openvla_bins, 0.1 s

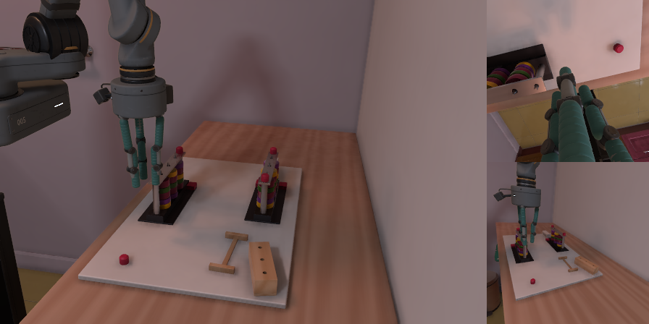R -200 31 873, -2 92 38, 34 37 -87, 29. Base. Camera 504, 3 -93 -38

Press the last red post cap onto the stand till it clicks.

125 143 117 128 128 128 58 128 128 128
